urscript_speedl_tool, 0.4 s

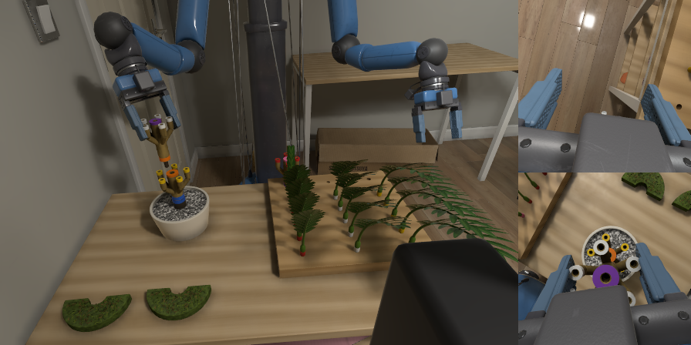R -238 284 632, 35 85 -40, -74 -1 -67, 70. L 468 409 767, 7 87 -49, -99 0 -14, 94. Base. Camera 1264, -3 55 84, 100 6 0

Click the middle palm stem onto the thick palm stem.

speedl(in_tool([0.038, -0.001, 0.033, 0.00, 0.00, 0.00]), a=5) # right
rq_move(93) # right
speedl(in_tool([0.000, 0.000, 0.000, 0.00, 0.00, 0.00]), a=5) # left
rq_move(0) # left
set_base([0.000, 0.000, 0.000])
